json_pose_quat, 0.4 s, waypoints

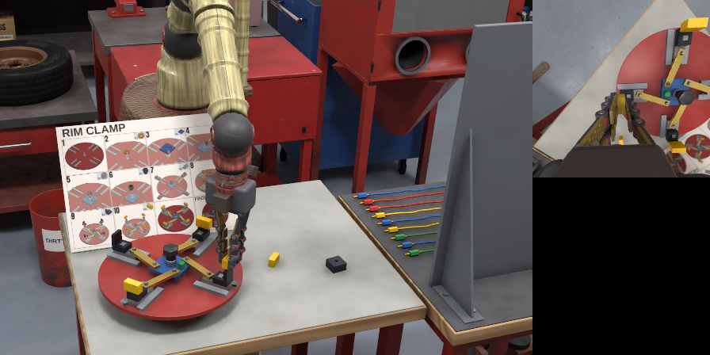R 761 -135 145, 0 0 -100, -75 -66 0, 14. Base. Camera 2006 -618 1041, -81 36 -47, 39 92 4
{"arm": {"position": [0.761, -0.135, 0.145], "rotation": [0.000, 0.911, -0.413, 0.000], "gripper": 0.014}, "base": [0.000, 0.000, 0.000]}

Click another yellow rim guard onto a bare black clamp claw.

{"arm": {"position": [0.761, -0.136, 0.128], "rotation": [0.000, 0.907, -0.421, 0.000], "gripper": 0.007}}
